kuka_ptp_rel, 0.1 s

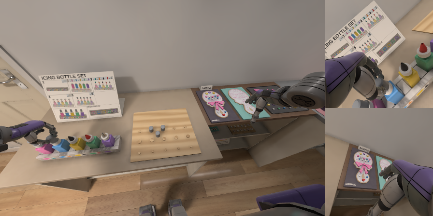R joints 110 104 -111 127 50 -64 61, 332 -450 1062, 0 0 -100, 88 -48 0, 96, tips 15 -12 123, 21 106 124, 4 106 125, -13 107 122. L joints 83 91 -102 98 96 -26 -14, 385 458 970, 1 0 -100, -97 26 0, 17, tips 15 -29 124, 24 -61 125, 5 -61 125, -10 -42 56. Torso joints 536. Base. Camera 85 -12 1429, 65 -10 -75, -15 -99 0

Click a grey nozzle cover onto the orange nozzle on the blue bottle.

L: PTP_REL {A1 -0.22, A2 -0.22, A3 -0.13, A4 -0.26, A5 0.17, A6 0.33, A7 -0.18}
L: GRIP(2.5)
